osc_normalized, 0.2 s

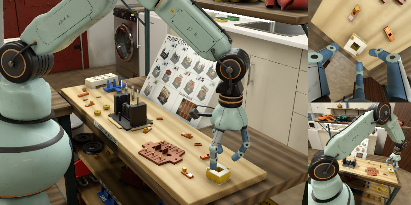R 372 -436 91, 1 0 -100, 95 31 1, 64, tips 0 -64 147, 29 17 146, -19 11 147. Base. Camera -238 -1069 589, 48 79 -37, 86 -52 0

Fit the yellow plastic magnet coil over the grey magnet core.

[0.000, 0.000, 0.000, 0.000, 0.000, 0.000, 0.09, 0.000, -0.006, 0.001, 0.000, 0.000, 0.000, 0.000, 0.000, 0.000, 0.000, 0.000, 0.000]
